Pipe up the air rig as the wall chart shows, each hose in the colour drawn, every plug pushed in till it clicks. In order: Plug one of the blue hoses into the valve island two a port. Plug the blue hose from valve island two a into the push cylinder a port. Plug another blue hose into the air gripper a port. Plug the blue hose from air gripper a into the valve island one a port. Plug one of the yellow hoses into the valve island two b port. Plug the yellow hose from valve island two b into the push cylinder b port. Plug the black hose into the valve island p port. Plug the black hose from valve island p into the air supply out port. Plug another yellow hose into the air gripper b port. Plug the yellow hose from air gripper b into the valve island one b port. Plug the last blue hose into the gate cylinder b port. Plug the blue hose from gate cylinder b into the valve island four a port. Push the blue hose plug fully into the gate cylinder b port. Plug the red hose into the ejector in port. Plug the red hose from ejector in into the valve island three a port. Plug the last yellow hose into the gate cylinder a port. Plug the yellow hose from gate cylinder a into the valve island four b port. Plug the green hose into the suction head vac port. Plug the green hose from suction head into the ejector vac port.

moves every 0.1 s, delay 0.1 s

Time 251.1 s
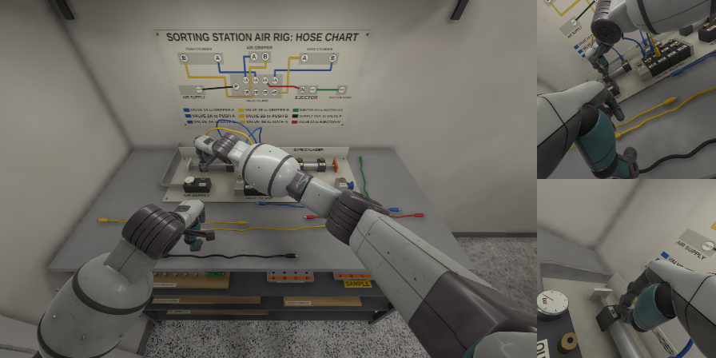C545 R432651426479591535436460566015t520557650i534564655m506621655e553612322 L448649335500600505510505401035t523480640i523404642m509446593e384648227 E500545

R497500498t501475502i500520500m503469500
R495500495t501475503i501516501m502471499
R493500494t500486501i500513500m500485498
R494500495500500499500i499508500m500487498
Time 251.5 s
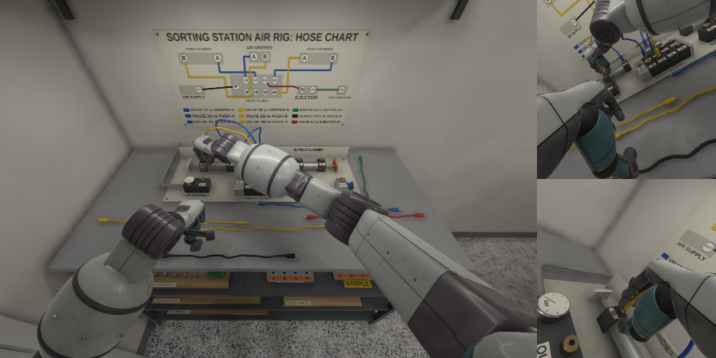C545 R431650425479591535436460566030t521536653i534579655m509593656e553612321 L448649335500600505510505401035t523480640i523404642m509446593e384648227 E500545

R494500498499500497500i499506500m500488498
R495499501499500495500i500502500
R494497503499500493500m501495498
R493497504499500491500i500499500
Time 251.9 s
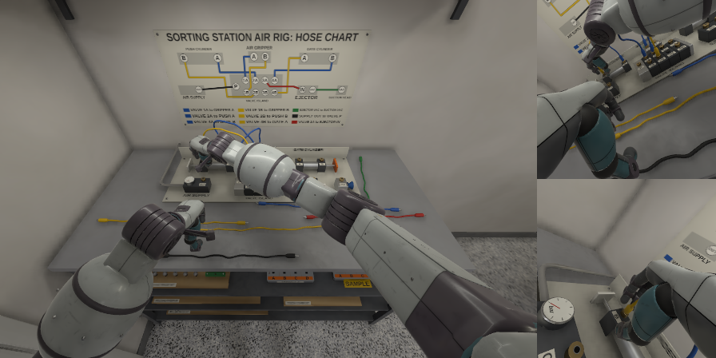C545 R429650424482592534435463566034t521531653i533587655m509583654e550611322 L448649335499600505510505401035t523480640i523404642m509446593e384648227 E500545

R492497504498500490500m501498499
R492496504498500490500e481478511
R492497504498500490500m500501501e482476511
R493496505499500491500m499504501e482476510
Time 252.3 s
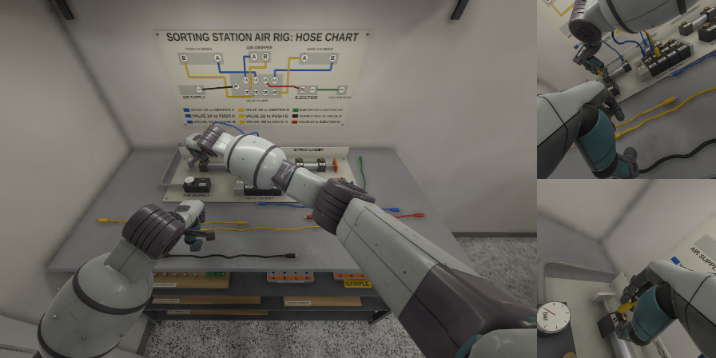C545 R427649426494594533431473567032t521530653i534586655m510580653e543604326 L448649335499600505510505401035t523480640i523404642m509446593e384648227 E500545

R493497504499500492500m499505501e482477508
R495496504499501493500e484479507
R497497502
R500500501500500498500
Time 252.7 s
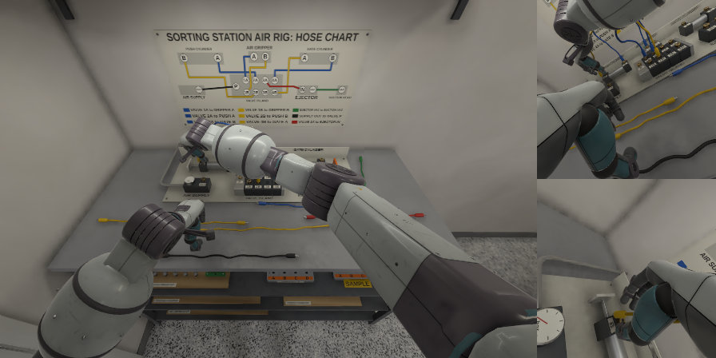C545 R425647427505595531428482567035t521530653i533586655m509585654e536595329 L448649335499600505510505401035t523480640i523404642m509446593e384648227 E500545

R504501503e502496503
R507501506e504492504
R508502507e505491504
R506501506e504492503
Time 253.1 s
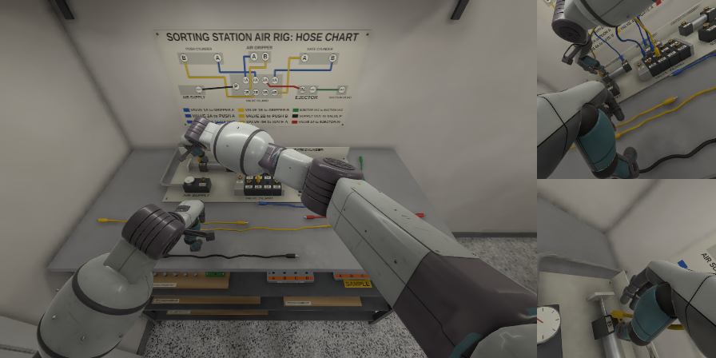C545 R426647429507595531428483567035t521530653i533586655m509585654e536592330 L448649335500600505510505401035t523480640i523404642m509446593e384648227 E500545

R503501503e502496502
Re500499501
hold
hold
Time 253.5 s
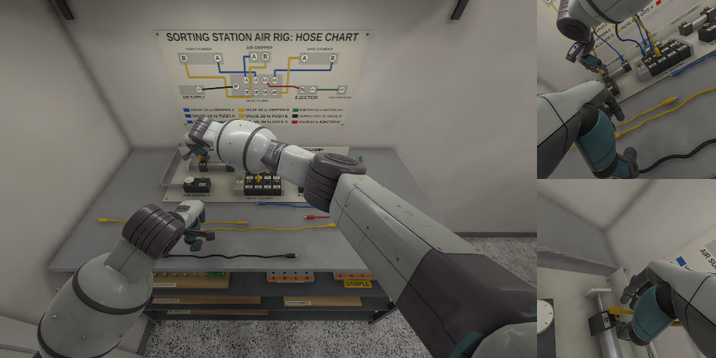C545 R427648430507595531428483567035t521530653i533586655m509585654e537590331 L448649335500600505510505401035t523480640i523404642m509446593e384648227 E500545

R499500496503500504500e511501501
R499501491506501507500e521503501
R500502488507501509500e525511499
R499502487507501509500
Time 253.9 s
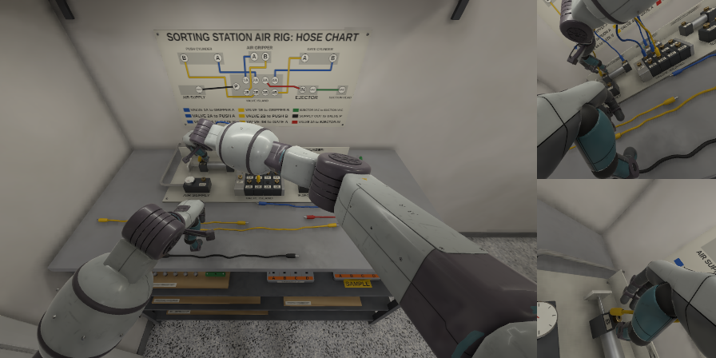C545 R427648429503594535429477567035t521530653i533586655m509586654e541591331 L448649335500600505510505401035t523480640i523404642m509446593e384648227 E500545

R499503488506501508500
R498500490506500508500
R499500494504500505500
hold
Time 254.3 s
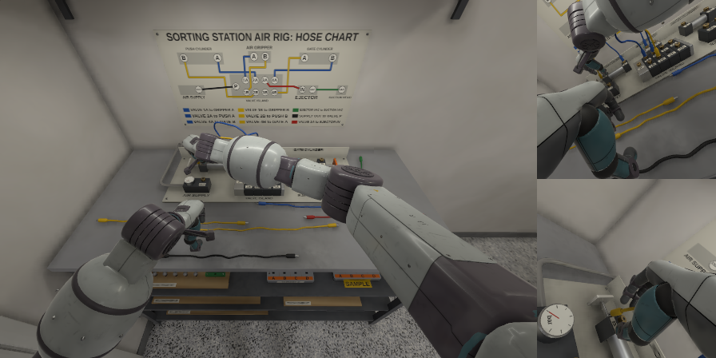C545 R426648424492590544434463565035t521530653i533586655m509586654e549599329 L448649335500600505510505401035t523480640i523404642m509446593e384648227 E500545

hold
hold
hold
hold
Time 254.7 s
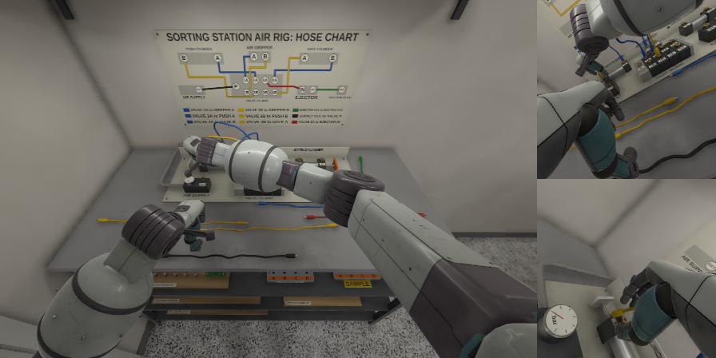C545 R426648424491589545434461564035t521530653i533586655m509586654e550600328 L448649335500600505510505401035t523480640i523404642m509446593e384648227 E500545

hold
R500501501
hold
R500501500
hold
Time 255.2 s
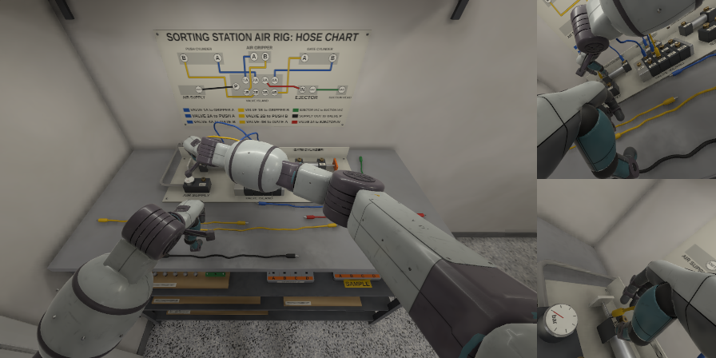C545 R426648424491589545434461564035t521530653i533586655m509586654e549600328 L448649335500600505510505401035t523480640i523404642m509446593e384648227 E500545

hold
R499502499
R497504498
R496505497
R496504497
R497504497
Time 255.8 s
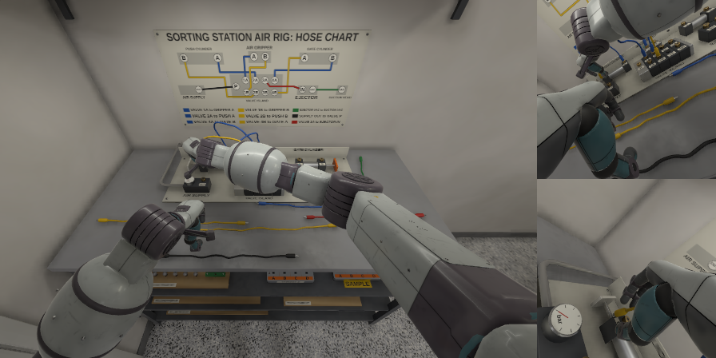C545 R425650423491589545434461564035t521530653i533586655m509586654e549601327 L448649335500600505510505401035t523480640i523404642m509446593e384648227 E500545

R497505497
hold
hold
hold
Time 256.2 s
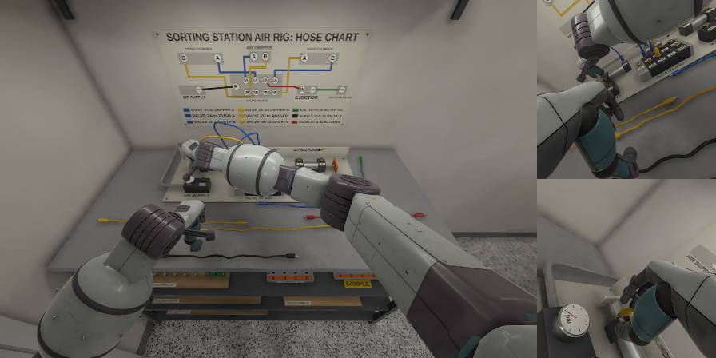C545 R424651422491589545434461564035t521530653i533586655m509586654e548603327 L448649335500600505510505401035t523480640i523404642m509446593e384648227 E500545

hold
R501500501t500503500i500498500m500499500
Rt500506500i500495500m500495500
R501499501i500495500
Rt500505500i500495500m500495500
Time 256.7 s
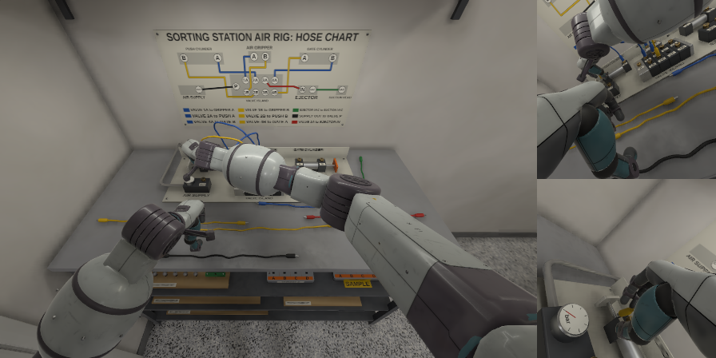C545 R424651423491589545434461564031t521533653i533584655m509584654e548602327 L448649335500600505510505401035t523480640i523404642m509446593e384648227 E500545

Rt500505500i500495500m500495500
Ri500495500m500495500
Rt500505500i500495500m500495500
Rt500505500i500494500m500495500
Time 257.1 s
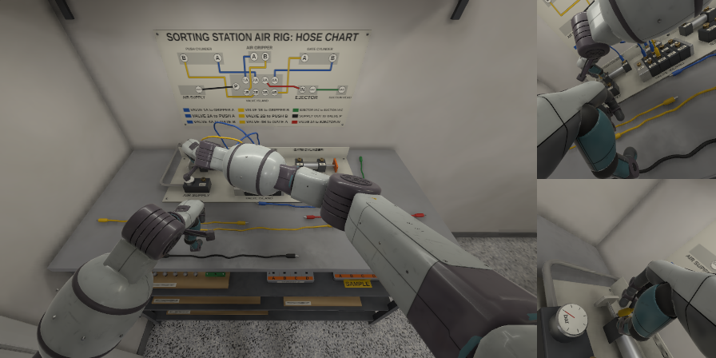C545 R424651423491589545434461564018t521539653i534577655m509577654e548602327 L448649335500600505510505401035t523480640i523404642m509446593e384648227 E500545

Rt500505500i500494500m500495500
Rt500505500i500494500m500495500
Rt500505500i500499500m500495500
Rt500501499i500498499m500500499
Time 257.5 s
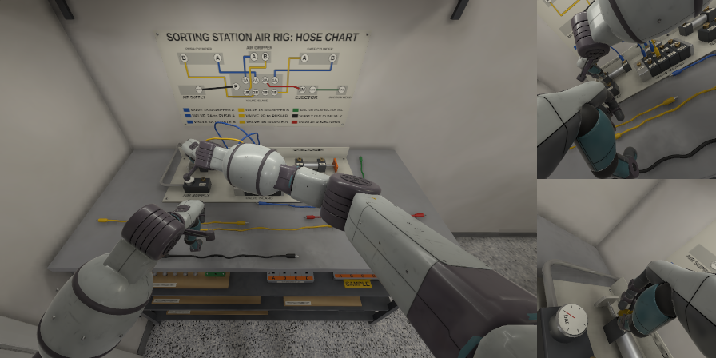C545 R424651423491589545434461564007t522544654i534571655m509572655e548602327 L448649335500600505510505401035t523480640i523404642m509446593e384648227 E500545

Rt501508497i499495498m500497498
Rt501514494i498492497m500494496
Rt501514495
Ri499493498m499493497
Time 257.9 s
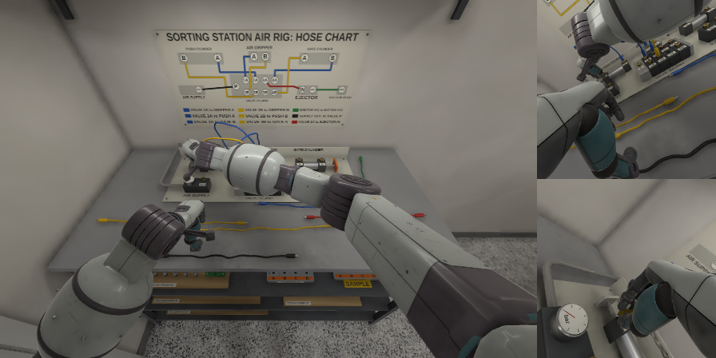C545 R424651423491589545434461564003t522547653i534570654m509571654e548602327 L448649335500600505510505401035t523480640i523404642m509446593e384648227 E500545

hold
Rt501513496i499492497
Rm500492497
hold
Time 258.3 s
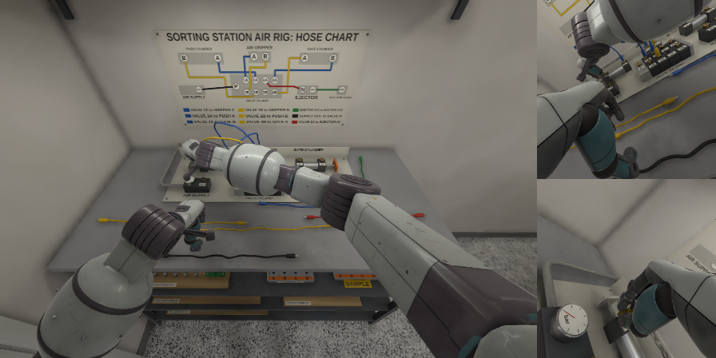C545 R424651423491589545434461564002t522548652i534569654m508571654e548602327 L448649335500600505510505401035t523480640i523404642m509446593e384648227 E500545

Rt501513496
Rt501510496i498495498m500493497
Rt500503499i499498500m500498499
Rt500499500i500501500m499500500
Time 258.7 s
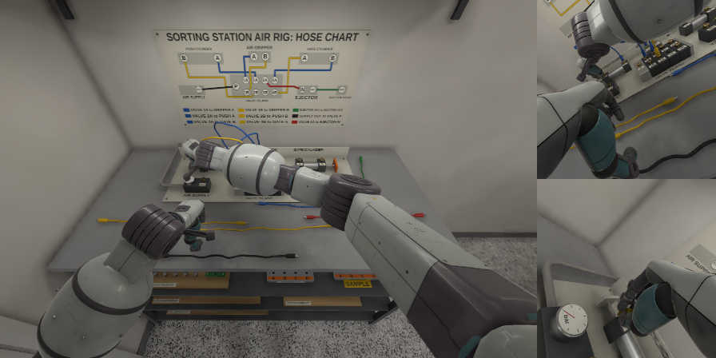C545 R424651423491589545434461564001t522548652i534568654m509571654e548602327 L448649335500600505510505401035t523480640i523404642m509446593e384648227 E500545

Rm500501500
Rt500499500m500501500
Ri500501500m500501500
Rt500497500i500503500m500503500
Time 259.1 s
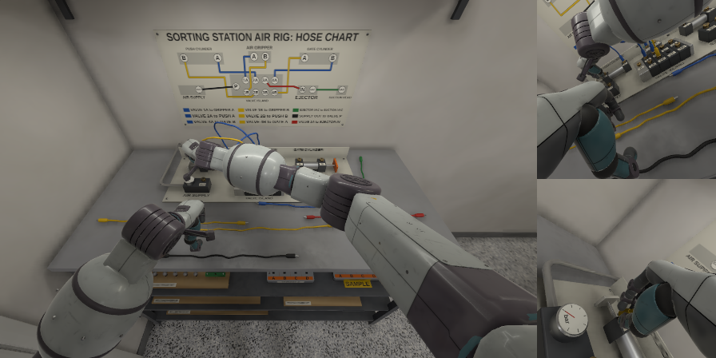C545 R424651423491589545434461564004t522546652i534570654m508573655e548602327 L448649335500600505510505401035t523480640i523404642m509446593e384648227 E500545

Rt500493500i500509500m500507499
Rt500492500i500511500m501509499
Rt500494501i499508500m501505500
Rt500496501i499502501m500501501
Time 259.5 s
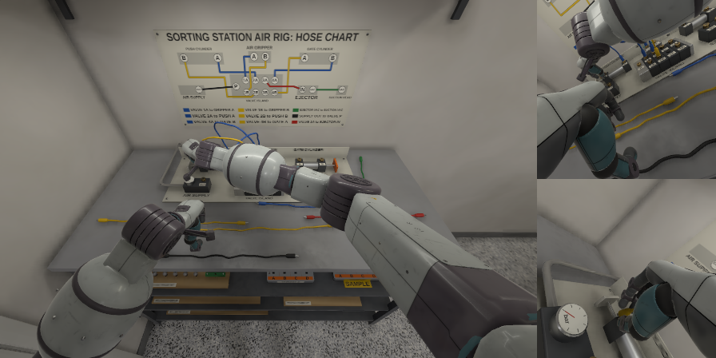C545 R424651423491589545434461564017t522541652i534577654m509579654e548602327 L448649335500600505510505401035t523480640i523404642m509446593e384648227 E500545

hold
Ri500499500
Rm500499500
hold
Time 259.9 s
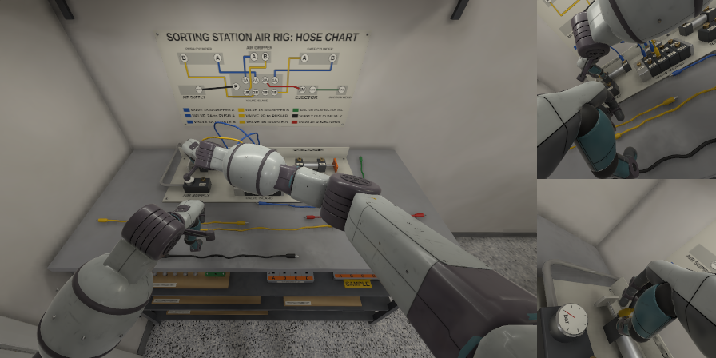C545 R424651423491589545434461564023t521537653i533579654m509580655e548602327 L448649335500600505510505401035t523480640i523404642m509446593e384648227 E500545

hold
R500500500501500500500
R499500500503502497500
R499500500505503495500
R497500499508504492500
R498501499510506490500
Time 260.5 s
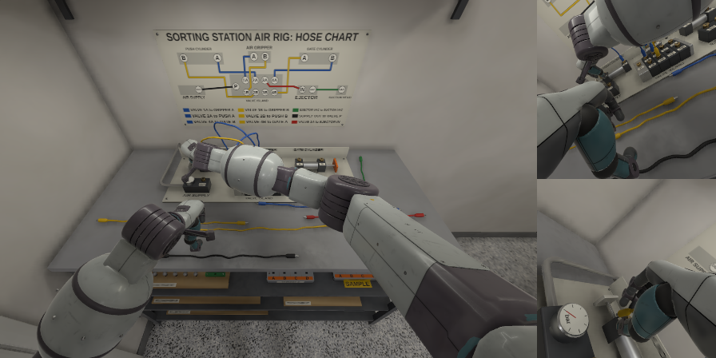C545 R424651423495587548434460564023t521536653i534579654m509579655e546603326 L448649335499600505510505401035t523480640i523404642m509446593e384648227 E500545

R497500499510506490500e483500498
R497499499510506490500e484492502
R498499500509506491500e485486505
R498501499507505493500
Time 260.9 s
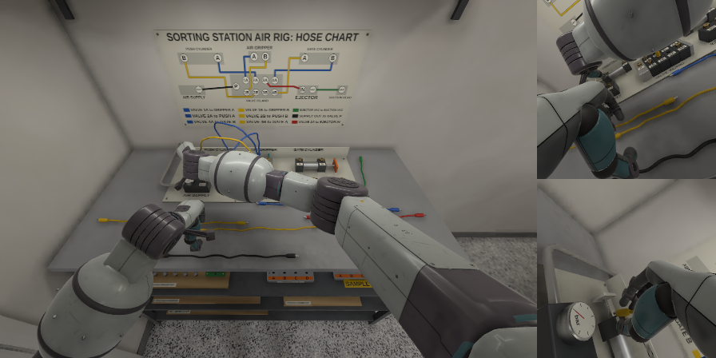C545 R424650423510580560434461564023t522536653i534579654m509579655e541603326 L448649335499600505510505401035t523480640i523404642m509446593e384648227 E500545

R500500500504503496500
R500500500502501498500
hold
hold
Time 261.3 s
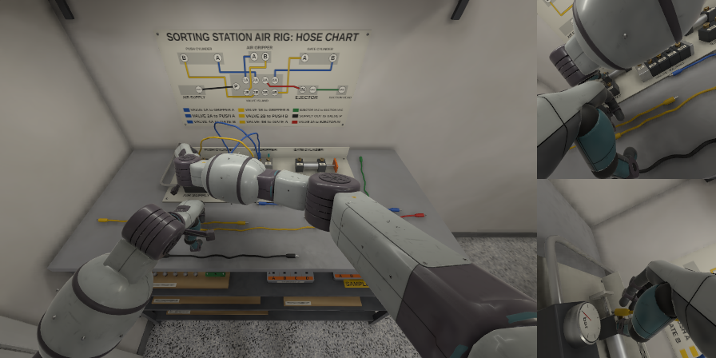C545 R424650423518574564435460564023t522536653i534579654m509579655e537601326 L448649335500600505510505401035t523480640i523404642m509446593e384648227 E500545

R499502499t500503500i500499500m500498500
R499503499t500506500i500496500m500495500
R499503499m500495500
Rt500505500i500496500m500495500
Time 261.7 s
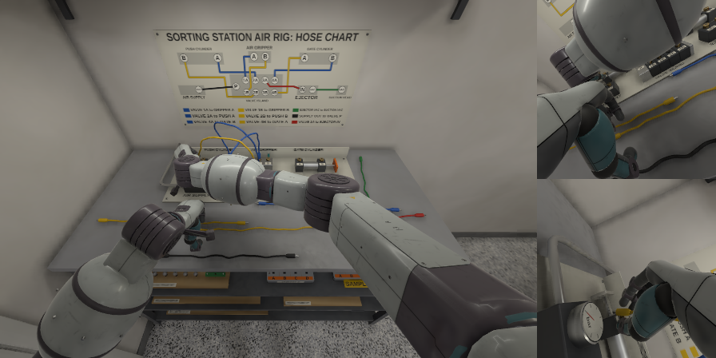C545 R424651423518574564434460564019t522539654i534578654m509577655e537601326 L448649335500600505510505401035t523480640i523404642m509446593e384648227 E500545

Rt500505500i500496500m500495500
Rt500505500i500496500m500495500
Rt500506500i500495500m500494500
Rt500502499i500499500m500499499
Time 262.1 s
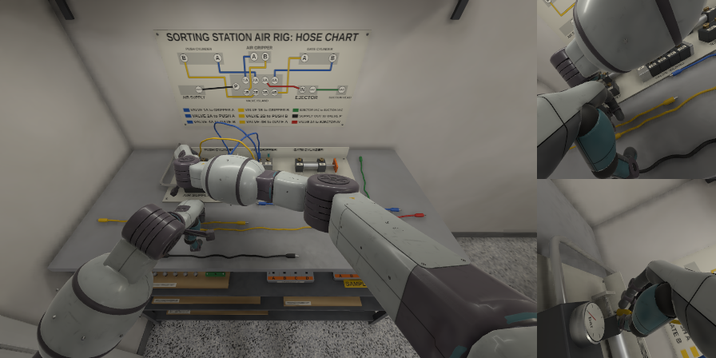C545 R424651423518574564434460564009t522544654i534574655m509571655e536601326 L448649335500600505510505401035t523480640i523404642m509446593e384648227 E500545

Rt500510497i499497499m500497498
Rt501517494i499494497m500493496
Rt502523491i498490496m499490495
Rt502521492
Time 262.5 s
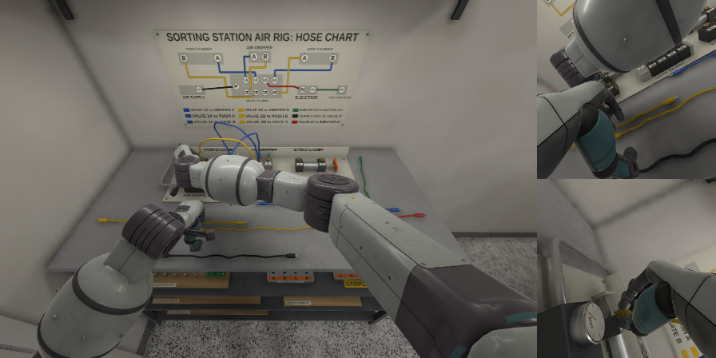C545 R424651423518574564434460564005t522546653i534573655m509570655e537601326 L448649335500600505510505401035t523480640i523404642m509446593e384648227 E500545

Ri498489496m499489495
Rt502517494i498488496
Rm500491496
hold
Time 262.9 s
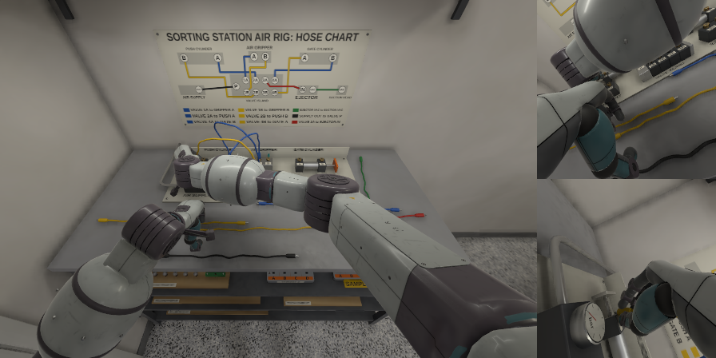C545 R424651423518574564434460564002t522549652i534573654m509569654e537601326 L448649335500600505510505401035t523480640i523404642m509446593e384648227 E500545

R500498500499500500500
R500488501495499499500
R500478503491498498500e502477511
R503475507487497497500
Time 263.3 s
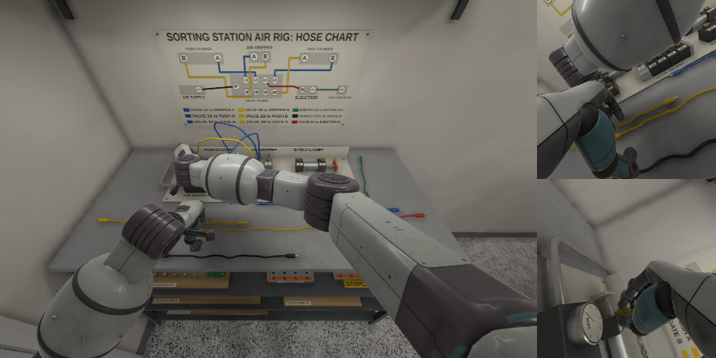C545 R424650423518576562434462565002t522549652i535573654m509569654e537600327 L448649334500600505510505401035t523480640i523404642m509446593e384648227 E500545

R506481511484497496500t501516494i497489496m499492496
R509488513483497496500
R508491514485497497500e496472510
R508495511488497498500e496473509
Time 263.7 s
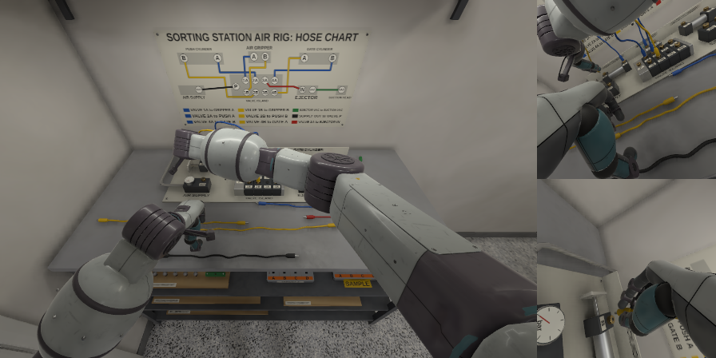C545 R426642426520586547430479568002t522549652i534573654m509569654e536589332 L448649335499600505510505401035t523480640i523404642m509446593e384648227 E500545

R507495509491498499500t502515495e497478506
R504496505e498488503
hold
hold
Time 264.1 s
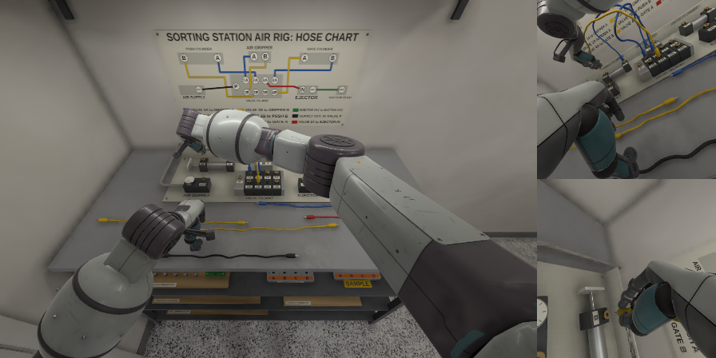C545 R428640429521591537427489568002t522548653i534573654m508569654e535580334 L448649335499600505510505401035t523480640i523404642m509446593e384648227 E500545

hold
hold
hold
R500501499499500499500
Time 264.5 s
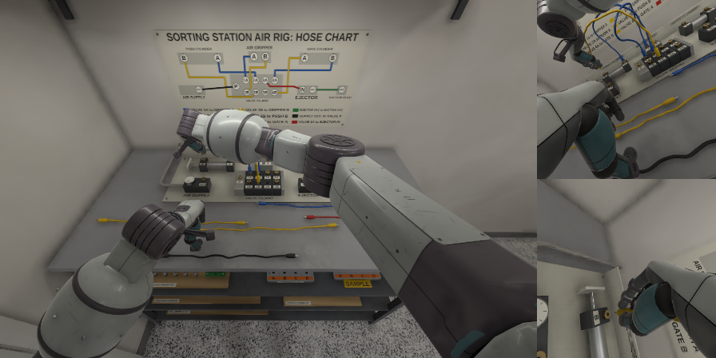C545 R428641429521591536427489568002t522548653i534573654m508568654e535580334 L448649335500600505510505401035t523480640i523404642m509446593e384648227 E500545

R499502498498500498500
R497504498498500497500
R497505498498500496500
R497505497498500496500
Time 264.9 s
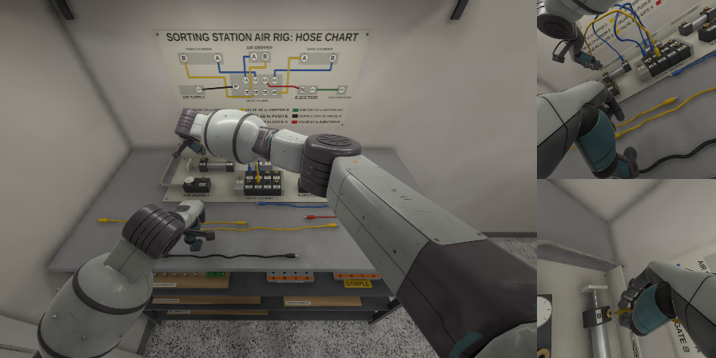C545 R428642429524591534427493568002t522548653i534573654m508568654e533580334 L448649335499600505510505401035t523480640i523404642m509446593e384648227 E500545

R498504497497500496500
R498504498
R498503501499500499500
R500503502
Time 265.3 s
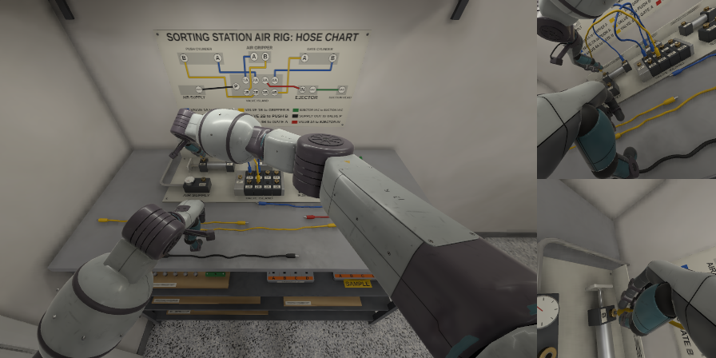C545 R427644428528591532427499568002t522548653i534573654m508568654e529579333 L448649335499600505510505401035t523480640i523404642m509446593e384648227 E500545

R500502503
R501502503
R500503503
R500503502
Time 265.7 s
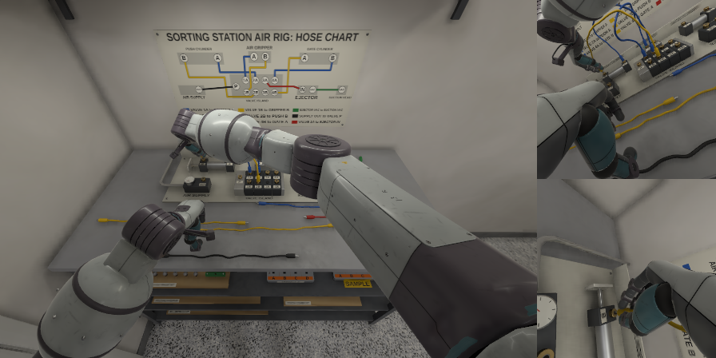C545 R427645429528591531427499568002t522548653i534573654m508568654e527579333 L448649335500600505510505401035t523480640i523404642m509446593e384648227 E500545

R500502502
R500502503
R500503503
R500503503
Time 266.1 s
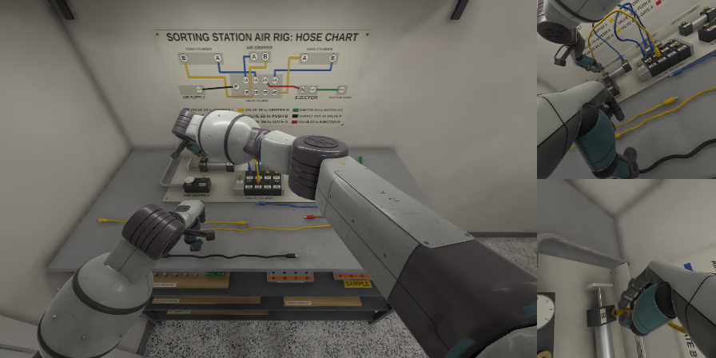C545 R427646430528591531427499568002t522548653i534573654m508568654e526580333 L448649335500600505510505401035t523480640i523404642m509446593e384648227 E500545

R500500500
hold
hold
hold
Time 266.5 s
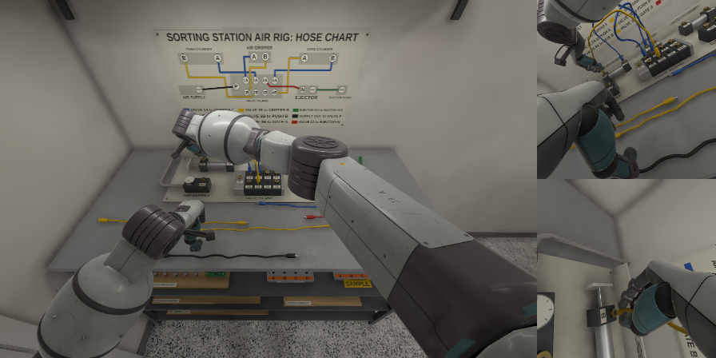C545 R427646430528591531427499568002t522548653i534573654m508568654e526580332 L448649335500600505510505401035t523480640i523404642m509446593e384648227 E500545

hold
hold
R500502501
R500503502t502515495i498488496m500493497
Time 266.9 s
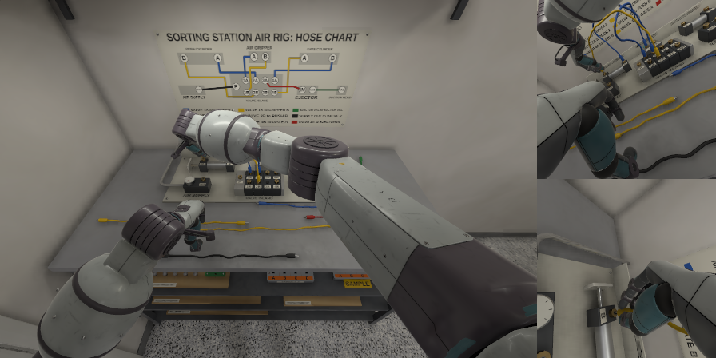C545 R427646430528591531427499568002t522548653i534573654m508568654e526580333 L448649335500600505510505401035t523480640i523404642m509446593e384648227 E500545

R500503502
R500504502
R501505501
R501507500
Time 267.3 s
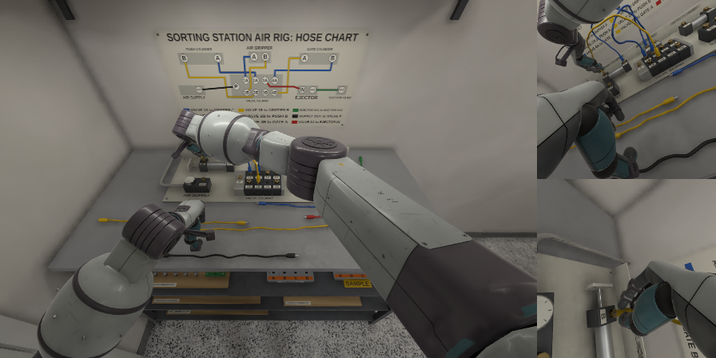C545 R427646431528591531427499568002t521548653i535571654m509569654e525580332 L448649335500600505510505401035t523480640i523404642m509446593e384648228 E500545

hold
hold
hold
hold
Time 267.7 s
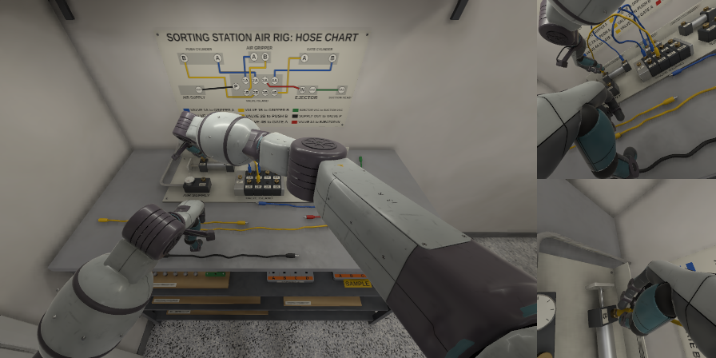C545 R427647430527591531427499568002t521548653i535572654m509569654e525581332 L448649335500600505510505401035t523480640i523404642m509446593e384648227 E500545

R502504500502500501500t503516494i497488495
R502504499503500503500
R502506500t504517494m499492496
R502508501
